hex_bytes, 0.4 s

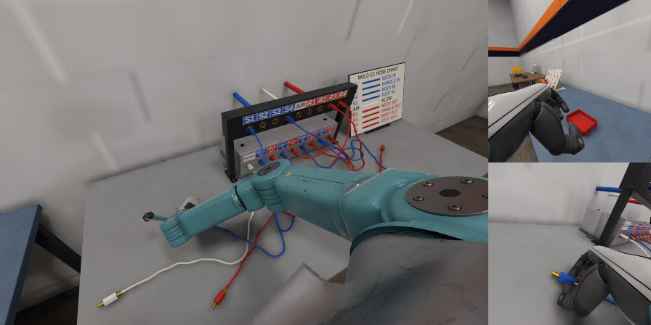R -214 631 424, -39 88 26, 42 -8 90, 5, tips 18 32 106, 18 61 107, 6 43 73. L -588 386 -139, -29 71 64, 95 25 15, 17, tips 17 -25 106, 17 -70 107, 6 -44 74. Base. Head -42 42. Camera 1449, 0 67 74, 100 0 0

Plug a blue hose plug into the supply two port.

800800800800800800FFF8068717C780C79F7CC8018017CF800800800800800800D39800800800800800800800800800800800800800800
